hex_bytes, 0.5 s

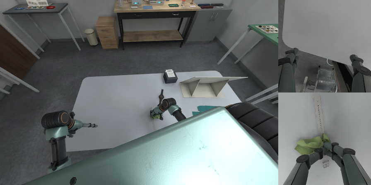R 124 793 275, -35 94 -2, -94 -35 -6, 0, tips 0 -1 145, 12 6 145, -12 7 148. L -362 640 119, 0 100 0, 94 0 34, 126, tips 0 75 145, 12 -74 147, -12 -74 147. Base. Head -20 57. Camera 824, 0 84 54, 100 0 0

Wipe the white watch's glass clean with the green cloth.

7FF88B839800800800FFF800800800800800800800800800800800800800800800000800800800800800800800800800800800800800800
